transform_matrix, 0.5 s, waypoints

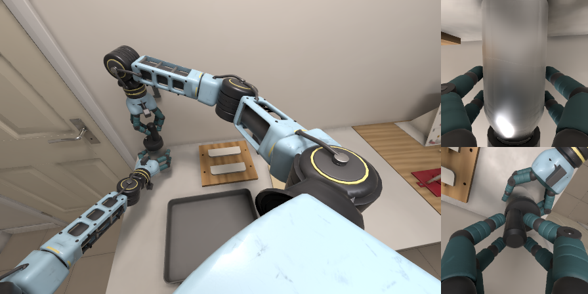R 587 -204 248, 0 0 -100, 24 97 0, 21, tips 18 -19 131, 19 19 131, -19 19 131, -19 -19 131. L 594 -187 96, 58 -73 -35, 78 62 0, 71, tips 19 43 131, 19 -44 131, -19 -43 131, -19 43 131. Base. Head -47 49. Camera 108 -58 643, 45 -48 -76, -73 -68 0
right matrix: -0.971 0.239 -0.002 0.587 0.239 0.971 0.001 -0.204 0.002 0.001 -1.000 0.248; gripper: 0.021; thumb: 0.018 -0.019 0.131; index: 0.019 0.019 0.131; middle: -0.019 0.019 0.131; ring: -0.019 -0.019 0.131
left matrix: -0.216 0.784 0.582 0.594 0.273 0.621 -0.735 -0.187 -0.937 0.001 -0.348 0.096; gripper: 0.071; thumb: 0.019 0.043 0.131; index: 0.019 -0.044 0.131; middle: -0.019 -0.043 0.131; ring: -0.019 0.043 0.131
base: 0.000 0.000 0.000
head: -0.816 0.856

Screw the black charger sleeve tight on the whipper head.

right matrix: -0.624 -0.781 -0.004 0.588 -0.781 0.624 0.001 -0.204 0.002 0.004 -1.000 0.250; gripper: 0.022; thumb: 0.019 -0.019 0.131
left matrix: -0.217 0.784 0.582 0.594 0.272 0.621 -0.735 -0.187 -0.938 -0.001 -0.348 0.095; gripper: 0.056; thumb: 0.019 0.027 0.130; index: 0.018 -0.019 0.128; middle: -0.020 -0.018 0.128; ring: -0.020 0.018 0.128
